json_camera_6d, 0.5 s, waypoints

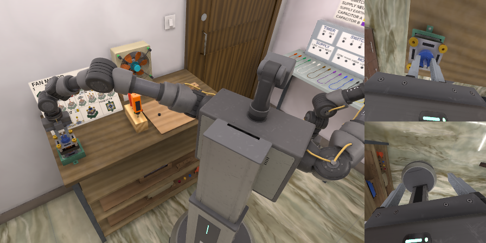R 563 146 1119, -3 74 68, 81 41 -41, 110. L -566 69 1099, -4 73 68, 83 -36 43, 26. Base. Camera 1762, 2 -74 -67
{"right": {"position": [0.563, 0.146, 1.119], "rotation": [0.584, -0.537, 0.609, 0.811, 0.413, -0.414], "gripper": 0.110}, "left": {"position": [-0.566, 0.069, 1.099], "rotation": [-0.563, -0.578, 0.590, 0.825, -0.360, 0.435], "gripper": 0.026}, "base": [0.000, 0.000, 0.000]}

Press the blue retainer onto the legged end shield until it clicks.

{"right": {"position": [0.560, 0.145, 1.118], "rotation": [0.584, -0.538, 0.607, 0.811, 0.411, -0.416], "gripper": 0.110}, "left": {"position": [-0.566, 0.069, 1.101], "rotation": [-0.566, -0.570, 0.596, 0.824, -0.370, 0.429], "gripper": 0.026}, "base": [0.000, 0.000, 0.000]}
